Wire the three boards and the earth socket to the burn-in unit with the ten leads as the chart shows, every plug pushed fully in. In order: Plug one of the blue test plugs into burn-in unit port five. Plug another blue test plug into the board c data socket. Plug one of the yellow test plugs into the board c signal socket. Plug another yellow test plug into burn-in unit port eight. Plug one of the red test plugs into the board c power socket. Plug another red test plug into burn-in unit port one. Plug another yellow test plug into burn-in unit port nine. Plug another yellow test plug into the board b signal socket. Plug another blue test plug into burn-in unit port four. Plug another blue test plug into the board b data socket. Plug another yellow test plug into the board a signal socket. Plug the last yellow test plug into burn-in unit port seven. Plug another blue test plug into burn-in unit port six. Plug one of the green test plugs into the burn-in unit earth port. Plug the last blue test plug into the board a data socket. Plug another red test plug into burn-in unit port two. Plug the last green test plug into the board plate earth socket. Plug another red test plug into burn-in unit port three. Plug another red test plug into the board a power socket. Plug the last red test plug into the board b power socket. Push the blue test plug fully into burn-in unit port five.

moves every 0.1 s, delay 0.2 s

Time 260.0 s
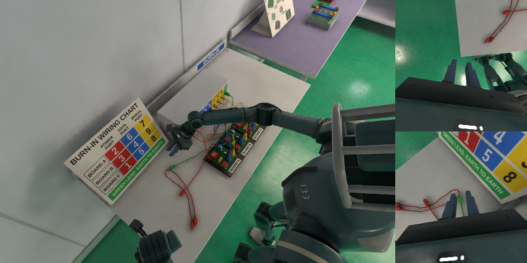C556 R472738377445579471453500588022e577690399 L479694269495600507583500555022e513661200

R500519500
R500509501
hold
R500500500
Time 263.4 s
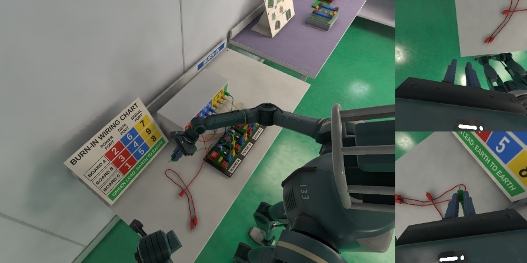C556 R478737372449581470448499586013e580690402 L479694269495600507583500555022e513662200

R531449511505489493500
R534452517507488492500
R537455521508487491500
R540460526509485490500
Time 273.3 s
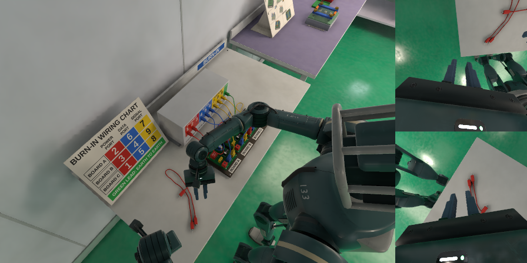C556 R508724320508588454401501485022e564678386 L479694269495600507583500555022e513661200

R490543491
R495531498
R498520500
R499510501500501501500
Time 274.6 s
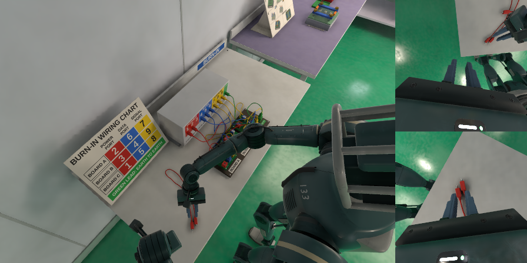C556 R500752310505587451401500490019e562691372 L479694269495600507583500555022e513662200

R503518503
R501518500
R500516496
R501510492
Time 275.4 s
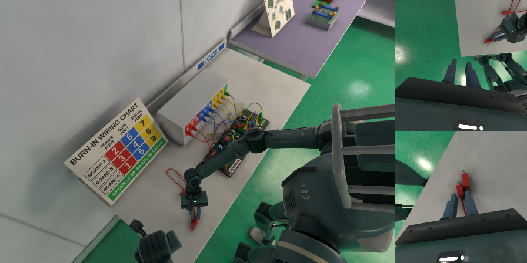C556 R503763310506587451401500489019e564696370 L479694269495600507583500555022e513662200

R500500499
R500501499500500500481
hold
R500500500
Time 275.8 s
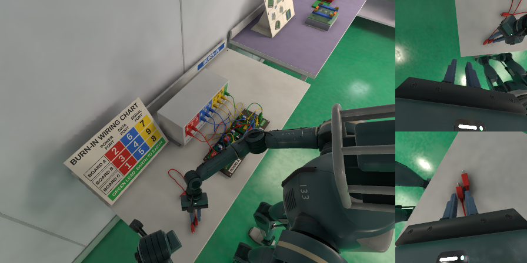C556 R503763308505587450401500489019e564696370 L479694269495600507583500555022e513662200

hold
hold
hold
R500491500
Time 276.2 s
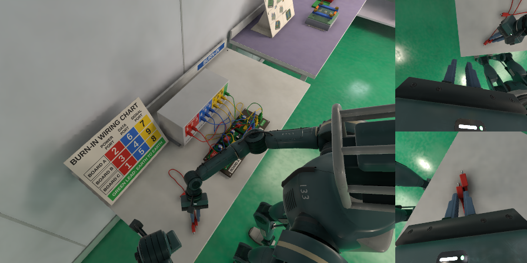C556 R503763308505587450401500489013e564696369 L479694269495600507583500555022e513662200

R501480501e498489511
R501463504500502500500e497481520
R501450507501505500500
R502443512501509500500
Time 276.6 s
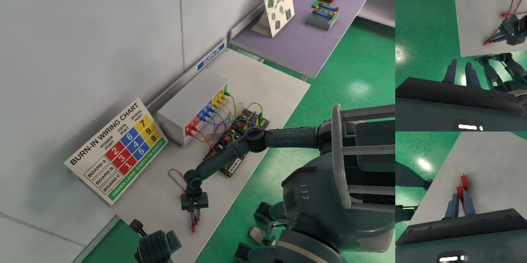C556 R503761308505587450401500489013e564694372 L479694269495600507583500555022e513662200

R503442517501512499500
R504444524502516499500e507469534
R505448530504520499500
R507456536506524499500
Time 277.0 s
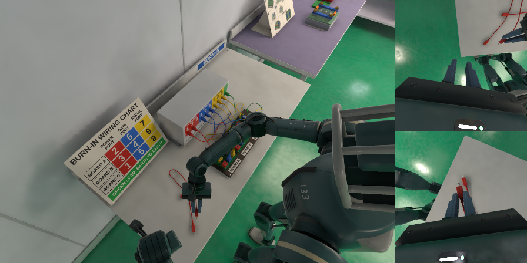C556 R504737313499588452400499501013e565684384 L479694269495600507583500555022e513662200

R507465542508527497500
R507475547509529496500
R507482550509531495500
R508489552508532494500e519480522
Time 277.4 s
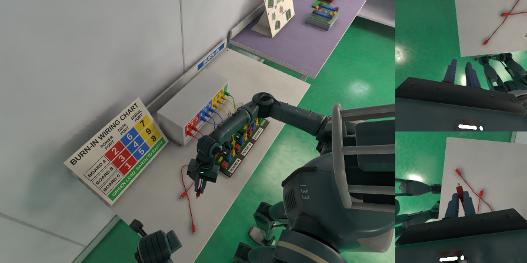C556 R506719325487591460404499529013e570671398 L479694269495600507583500555022e513661200

R508494554507532494500e518483519
R509498554504532495500e523489521
R509499554502532498500e527494522
R508500554500532501500e530497522
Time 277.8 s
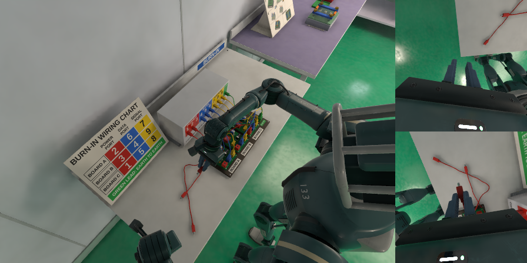C556 R510712350480596481431500572013e578663408 L479694269495600507583500555022e513661200

R508501554499531503500
R508502554498531506500
R508504553498531508500
R508508552500531510500
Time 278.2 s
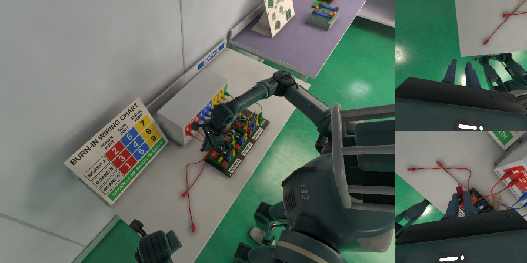C556 R514712373474596493471499596013e591661417 L479694269495600507583500555022e513662200

R508512551501531511500
R507520548502530510500e528509509
R506529546502530509500e520513505
R502538541502527507500e509516501
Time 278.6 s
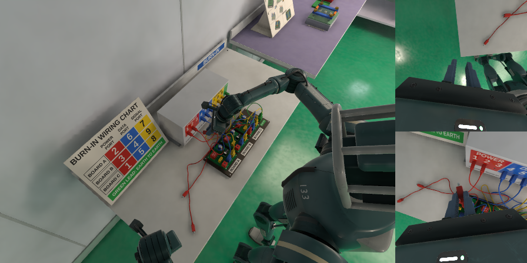C556 R517714392462592505511499599013e606665424 L479694269495600507583500555022e513662200

R497544536502523504500
R491541529502516502500
R487534521501509501500
R488523514
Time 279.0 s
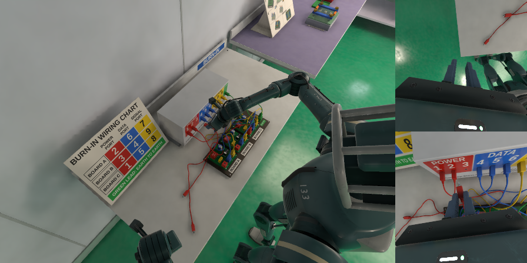C556 R518730413458587526553500585013e610671425 L479694269495600507583500555022e513662200

R491513508500501500500
R495506503
hold
hold
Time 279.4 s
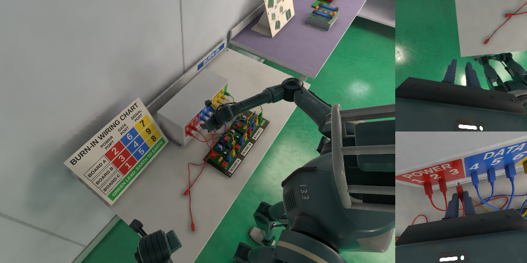C556 R514741420460587530560500580013e606676422 L479694269495600507583500555022e513662200

hold
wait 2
R500499501
R498499502
R496500503
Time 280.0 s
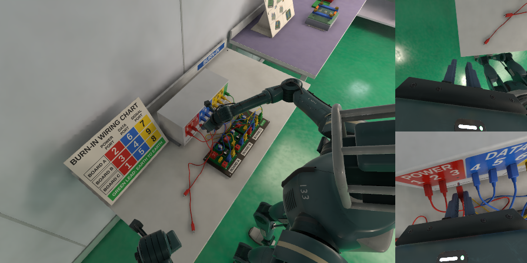C556 R513741419460587530560500580013e605677422 L479694269495600507583500555022e513662200

R495500503
R496500503
R496500503
R495500504
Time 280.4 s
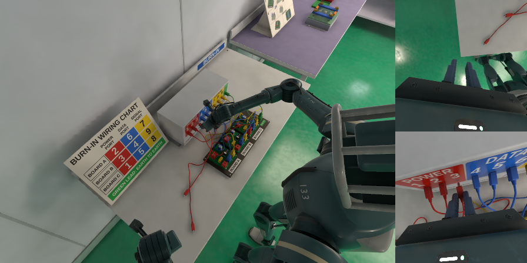C556 R512741421460587530560500580013e605677422 L479694269495600507583500555022e513662200

R495500503
R495499504
R494499505
R493499506501500502500
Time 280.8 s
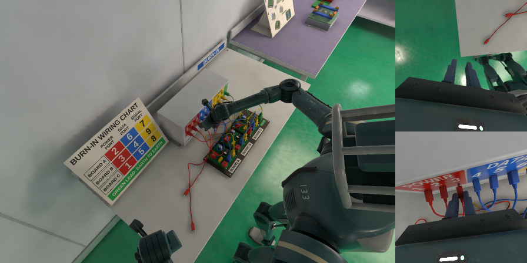C556 R511741422461587530560500580013e603677421 L479694269495600507583500555022e513662200

R492499506
R491499507
R490499507
hold
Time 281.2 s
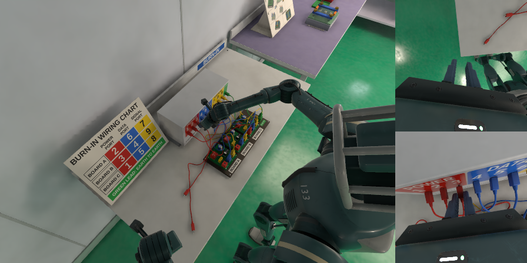C556 R510741422461587530560500580013e603677421 L479694269495600507583500555022e513662200

hold
hold
R496499503
R500498501502500503510
R500498500501500502509
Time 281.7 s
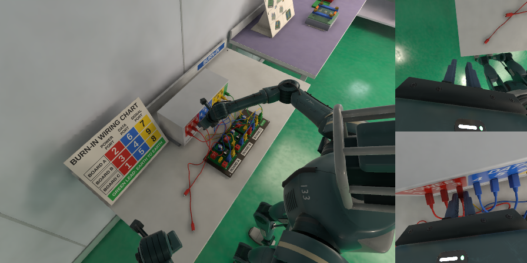C556 R509741423461587530560500580013e602677421 L479694269495600507583500555022e513662200

R501499499
hold
R501499500
R502492498e502493502
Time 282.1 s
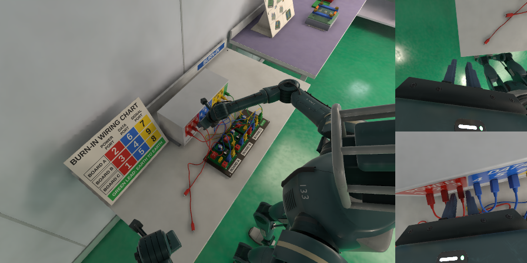C556 R509741423460586530560500580022e603677421 L479694269495600507583500555022e513662200

R505481495501499500500
R508466490501497500500
R508454483500494500500
R503451473498487498500
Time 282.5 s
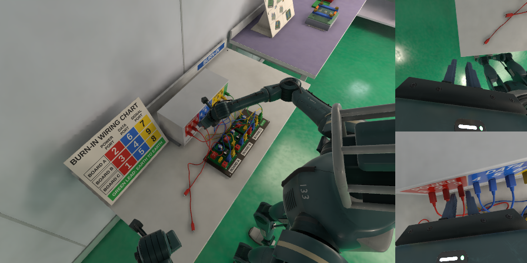C556 R510737422459586531560500580022e604675422 L479694269495600507583500555022e513661200

R496455464497480495500e495476501
R489467457497475491500
R485479452496472487500
R483490449497470486500
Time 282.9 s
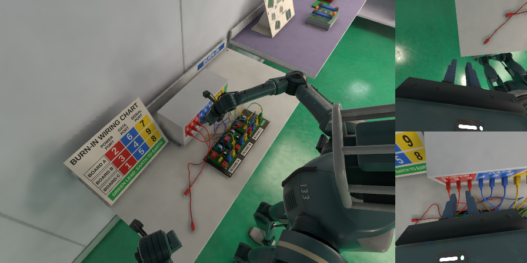C556 R511718411457588522545500589022e606666424 L479694269495600507583500555022e513662200

R483495448498470488500
R483498446499470493500
R483499446500470499500e471498481
R483502446499470505500
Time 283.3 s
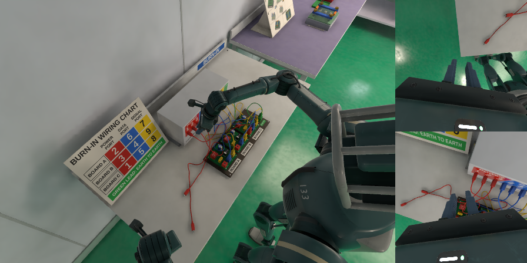C556 R506712393467594504509499600022e591662417 L479694269495600507583500555022e513662200

R483504447497471511500
R484511449493471514500
R484517452491472515500
R486530457490474513500
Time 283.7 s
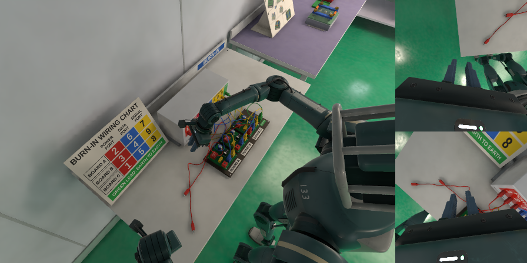C556 R497712368466593486461500592022e582664411 L479694269495600507583500555022e513661200

R488541463491477511500
R490550472493481507500e495536483
R492554480496486504500e494532481
R495551488498491502500e496528482
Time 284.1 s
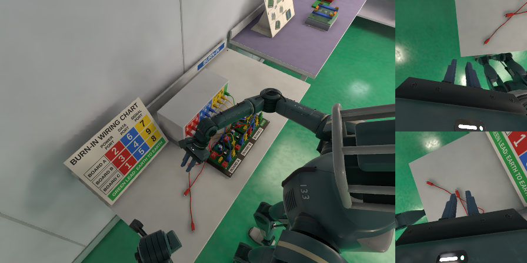C556 R491724349460582460430500571022e579678406 L479694269495600507583500555022e513661200

R498544494499494501500e498523485
R499530498
R500519499
R500508500
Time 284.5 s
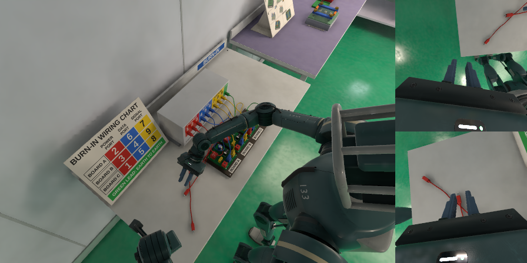C556 R489743343464579451420500560022e577690398 L479694269495600507583500555022e513661200

hold
hold
hold
hold
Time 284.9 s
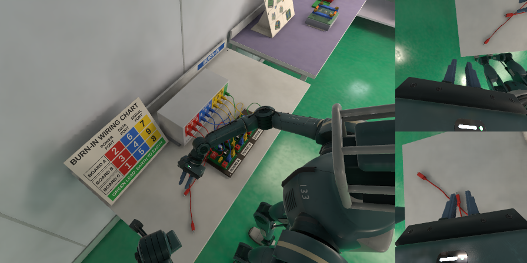C556 R489750343464579450419500558022e577693397 L479694269495600507583500555022e513662200

R504506497
R507513494
R508520494
R506522495
R504522497499499500500
R502518498
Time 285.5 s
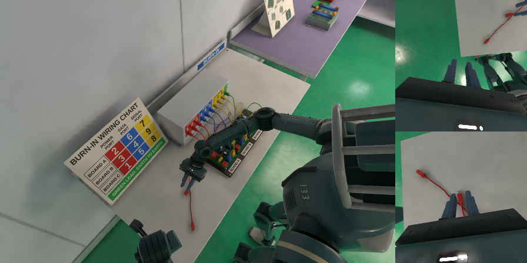C556 R491753341464579450419500558022e578695396 L479694269495600507583500555022e513662200

R501512499500500500500
R500507500
hold
hold
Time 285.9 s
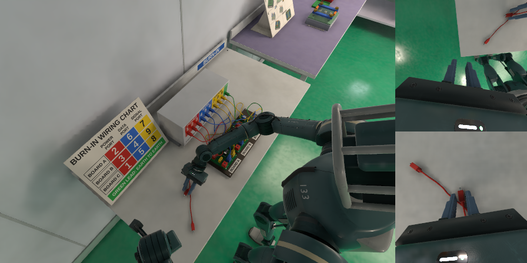C556 R492762340464579449418500558022e579699394 L479694269495600507583500555022e513662200

R500501500500500500478
hold
hold
hold
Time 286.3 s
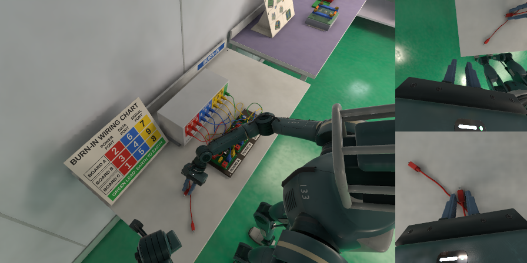C556 R492763340464579450418500558019e579700394 L479694269495600507583500555022e513662200

hold
hold
R500492501
R500480501
R502461501500497500500e499479515
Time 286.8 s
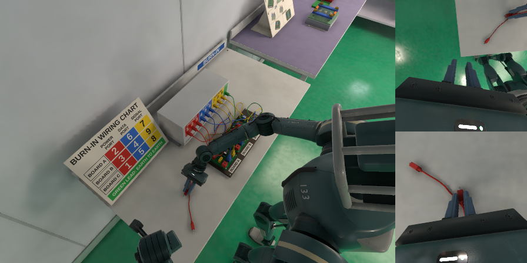C556 R493763340465579450418500558013e579700394 L479694269495600507583500555022e513662200

R506448502501494499500
R512443507504488498500
R519446510508482496500
R526456514514476494500
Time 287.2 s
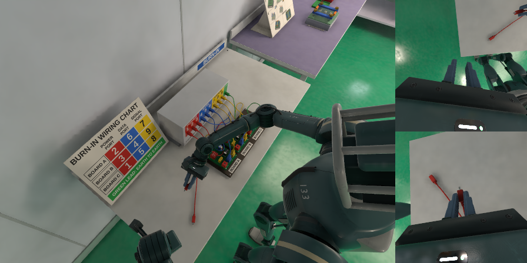C556 R494745341468580449415500553013e579692399 L479694269495600507583500555022e513661200

R530467516520473492500
R532479517524472493500e488462500
R531485517527472495500
R531491519528473498500
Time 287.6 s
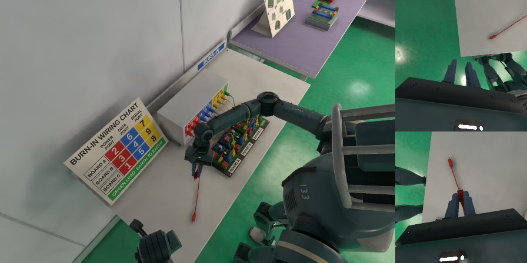C556 R503730346487590458404499526013e577678404 L479694269495600507583500555022e513661200

R531494519529473501500
R532496520529473504500
R532497520528474506500
R531500520527474509500
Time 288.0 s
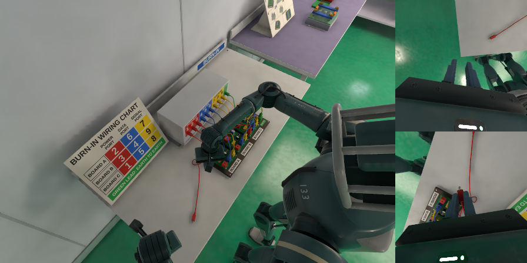C556 R516725354499600494401499487013e574665404 L479694269495600507583500555022e513661200

R530502520526475511500
R529506521525476514500
R526510520524477517500
R523519519522478518500
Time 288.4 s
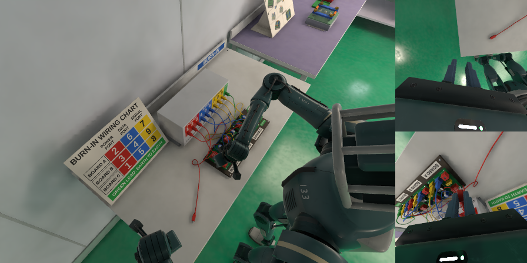C556 R531725364478592534416499446013e578657408 L479694269495600507583500555022e513661200

R518527516520480519500e499514500
R510533511513486515500
R503535506507492509500e499531498
R499529504503496504500e504529501
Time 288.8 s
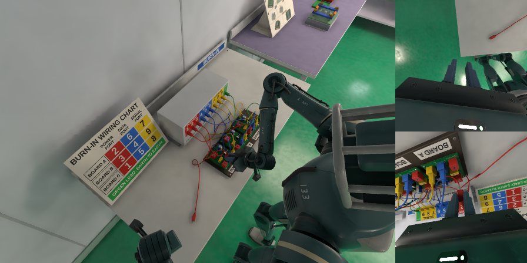C556 R540733371448571547434500425013e581659410 L479694269495600507583500555022e513661200

R499518503e506520502
R499508501e504510501
hold
hold
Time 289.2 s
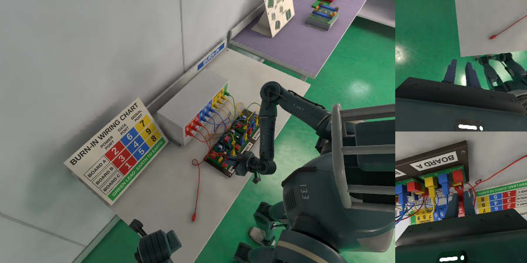C556 R540745373438563546440500420013e582670410 L479694269495600507583500555022e513662200

hold
hold
R500500500502500502500
R500502500504500505500e500514497
R500503499505500507500e503523497
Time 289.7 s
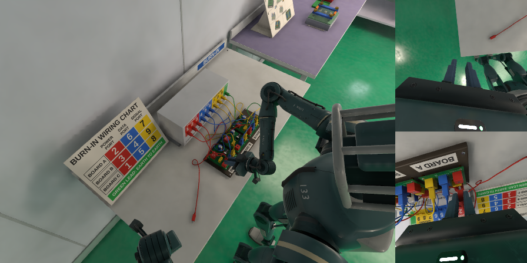C556 R540745373438563546440500420013e582671410 L479694269495600507583500555022e513662200

R500504499504500506500e505521499
R500505500e505515499
R500505500e506511501
R500505500e507510502
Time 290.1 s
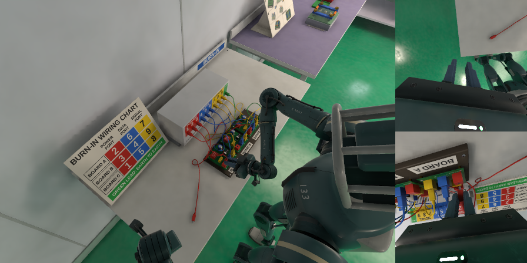C556 R540747372433555550440500420013e583678409 L479694269495600507583500555022e513662200

R500506500e507510502
R500506500e506509501
R500506500499500499500e507509501
R500507500e508509502
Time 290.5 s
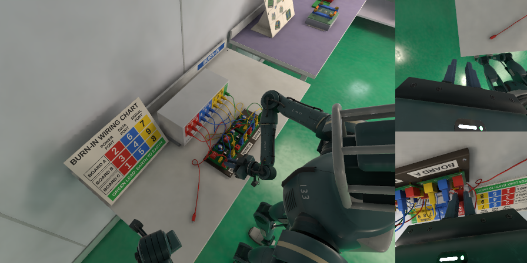C556 R540749373433554550440500420013e585682410 L479694269495600507583500555022e513662200

R500509500e506508501
R501510500
R500510500
hold
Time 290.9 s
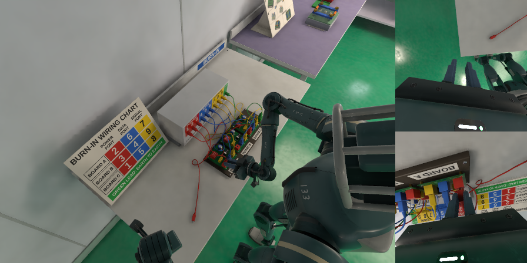C556 R540750373433554551440500420013e588685411 L479694269495600507583500555022e513661200

hold
R500503500
R500500500498500498510
R500499500499500498509
hold
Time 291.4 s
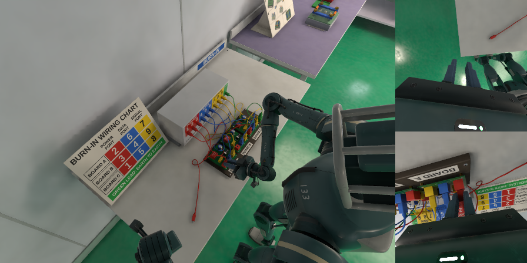C556 R540751373433555550440500420013e588686410 L479694269495600507583500555022e513661200

hold
R501499499499500500500
R505493497
R508484493499501499500
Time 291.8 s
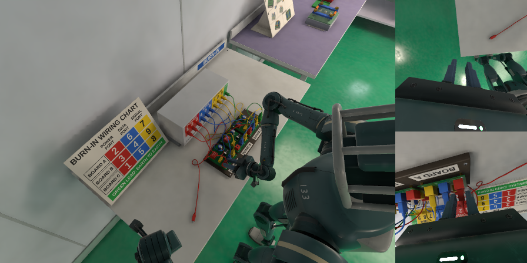C556 R540750373434556550440500420022e588685411 L479694269495600507583500555022e513661200

R508469489497502496500
R504455486495504493500
R494449488492507489500
R484450489488509486500e488471499
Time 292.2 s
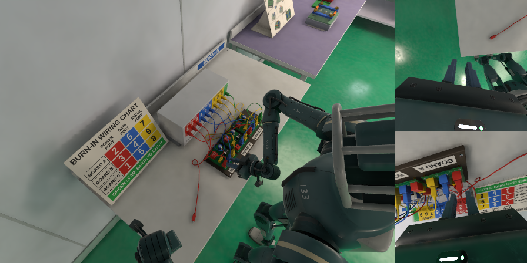C556 R543741369437560549438500421022e588683411 L479694269495600507583500555022e513661200

R477456488484511483500e483459496
R475462484481513482500e480453491
R476470477478515481500e480469486
R478479470475516481500
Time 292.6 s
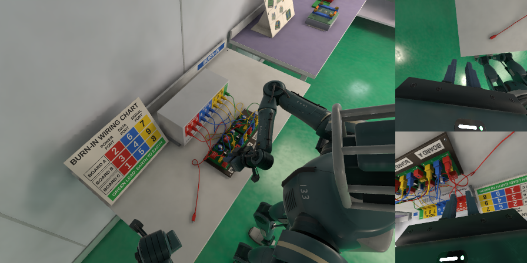C556 R536721364459580543428500431022e583670411 L479694269495600507583500555022e513662200

R480487465473516481500
R481492463472517483500
R481497461472518486500
R479500460472520488500
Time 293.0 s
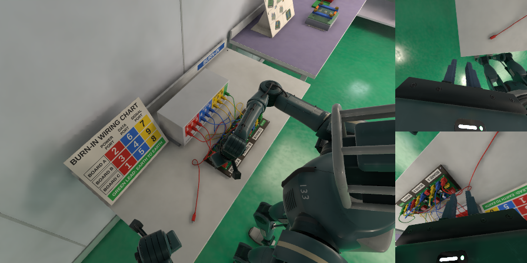C556 R526712351491598516413500450022e575664405 L479694269495600507583500555022e513662200

R475502459472521491500
R472503459472521494500
R469509460473521496500
R467517461476522498500
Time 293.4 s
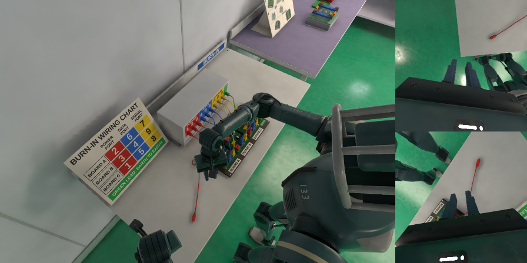C556 R516712334506597475402500478022e569672397 L479694269495600507583500555022e513662200

R468530465480521500500
R472542470485519502500
R479552478491516503500
R485556485495512502500
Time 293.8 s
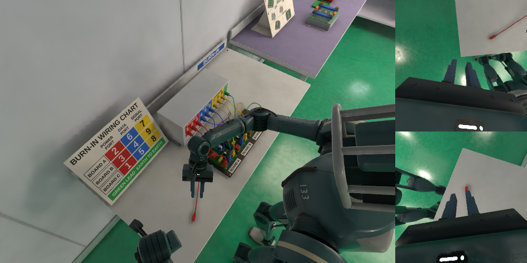C556 R504719320498585447400501505022e567685389 L479694269495600507583500555022e513662200

R491553491498508502500
R495545495
R498531499500502501500
R500519500
